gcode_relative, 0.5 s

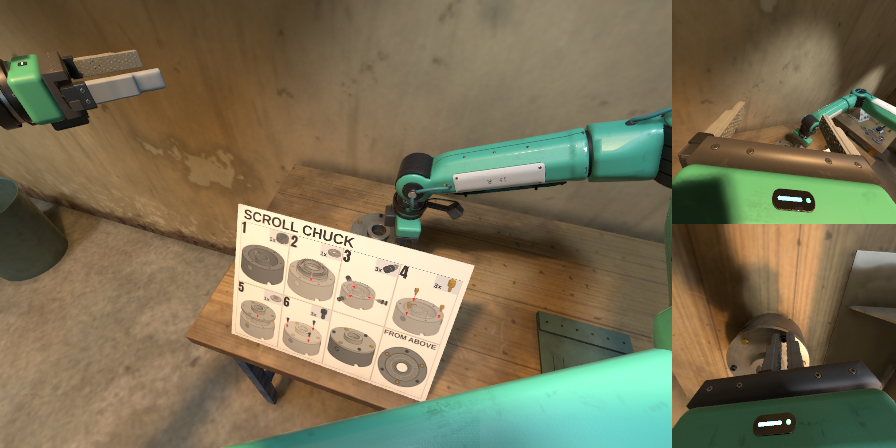R 541 -248 84, 0 0 -100, -96 28 0, 9. L 577 150 508, 44 -90 -7, -89 -44 14, 110. Base. Camera 132 -15 686, 63 -12 -76, -19 -98 0

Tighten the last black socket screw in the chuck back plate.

T1 G91 G1 X0.1 Y0.1 Z1.0 A0.1 B0.1 C14.4 S23.6
